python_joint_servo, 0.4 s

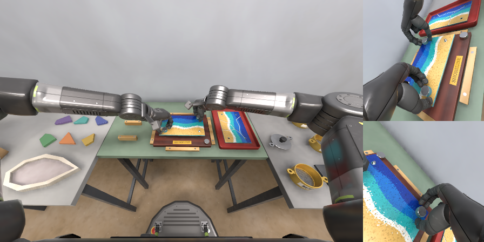R joints 91 35 -98 103 54 -62 64, 530 -89 66, 0 -1 -100, 97 25 -1, 31, tips 14 24 124, 24 70 126, 6 70 125, -10 40 63, -21 39 57. L joints 110 40 -123 115 66 -35 46, 449 82 67, -1 0 -100, -72 69 0, 31, tips 15 -24 125, 24 -70 126, 6 -70 125, -10 -41 64, -21 -40 57. Torso joints 297. Base. Head 0 46. Camera 91 0 526, 66 0 -75, 0 -100 0
right.servo_j([1.589, 0.615, -1.717, 1.791, 0.940, -1.086, 1.118])
right.gripper.move(0.031)
right.move_thumb(0.014, 0.024, 0.124)
right.move_index(0.024, 0.070, 0.126)
right.move_middle(0.006, 0.070, 0.125)
right.move_ring(-0.010, 0.040, 0.063)
right.move_little(-0.021, 0.039, 0.057)
left.servo_j([1.919, 0.691, -2.139, 2.013, 1.148, -0.612, 0.807])
left.gripper.move(0.031)
left.move_thumb(0.015, -0.024, 0.125)
left.move_index(0.024, -0.070, 0.126)
left.move_middle(0.006, -0.070, 0.125)
left.move_ring(-0.010, -0.041, 0.064)
left.move_little(-0.021, -0.040, 0.057)
torso.move(0.297)
base.move(0.000, 0.000, 0.000)
head.move(0.000, 0.806)

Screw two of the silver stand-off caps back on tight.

right.servo_j([1.626, 0.673, -1.765, 1.660, 1.426, -0.759, 0.228])
right.move_thumb(0.015, 0.024, 0.124)
right.move_index(0.024, 0.069, 0.126)
right.move_ring(-0.010, 0.040, 0.066)
right.move_little(-0.021, 0.039, 0.060)
left.servo_j([1.840, 0.593, -2.025, 2.095, 0.877, -1.105, 1.586])
left.move_thumb(0.015, -0.023, 0.125)
left.move_index(0.024, -0.071, 0.126)
left.move_middle(0.006, -0.070, 0.126)
left.move_ring(-0.010, -0.041, 0.066)
left.move_little(-0.022, -0.040, 0.059)
